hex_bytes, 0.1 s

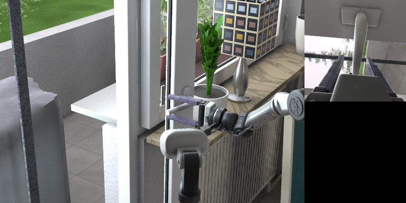R 64 653 1430, -87 -1 49, -1 100 -1, 56. Camera 1825, 0 41 91, 100 -1 0

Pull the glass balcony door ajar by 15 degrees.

7E8804787800800800007
